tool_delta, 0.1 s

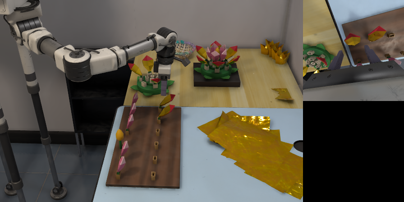R 29 816 1382, -5 100 1, -8 0 -100, 65. Base. Camera 942, -1 54 84, 100 3 0

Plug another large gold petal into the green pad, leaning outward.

R500500506500500499500 B500500500
